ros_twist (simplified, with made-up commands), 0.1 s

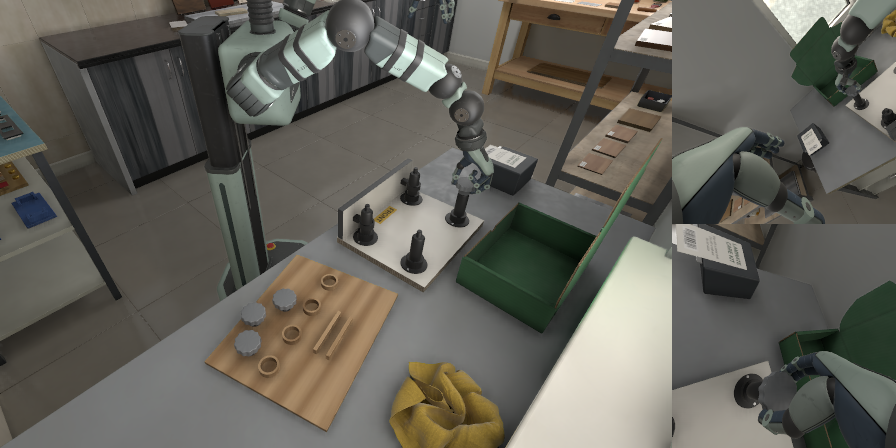R 594 -296 129, -30 6 -95, 94 -15 -31, 36, tips 12 14 104, 20 64 105, 5 61 105, -9 36 47. L 491 43 423, 0 1 -100, -91 41 1, 81, tips 13 10 103, 18 -89 104, 3 -89 105, -11 -90 102. Base. Camera 358 -1107 669, -7 76 -65, 100 9 0

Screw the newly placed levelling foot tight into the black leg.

right_twist: {linear: {x: 0.000, y: 0.000, z: 0.000}, angular: {x: 0.00, y: 0.01, z: -2.07}}
right_gripper: {position: 0.021}
right_thumb: {thumb_x: 0.000, thumb_y: 0.000, thumb_z: 0.000}
right_index: {index_x: 0.000, index_y: 0.000, index_z: 0.000}
right_middle: {middle_x: 0.000, middle_y: 0.000, middle_z: 0.000}
right_ring: {ring_x: 0.000, ring_y: 0.000, ring_z: 0.000}
left_twist: {linear: {x: 0.000, y: 0.000, z: 0.000}, angular: {x: 0.00, y: 0.00, z: 0.00}}
left_gripper: {position: 0.081}
left_thumb: {thumb_x: 0.000, thumb_y: 0.000, thumb_z: 0.000}
left_index: {index_x: 0.000, index_y: 0.000, index_z: 0.000}
left_middle: {middle_x: 0.000, middle_y: 0.000, middle_z: 0.000}
left_ring: {ring_x: 0.000, ring_y: 0.000, ring_z: 0.000}
cmd_vel: {linear: {x: 0.000, y: 0.000}, angular: {z: 0.00}}
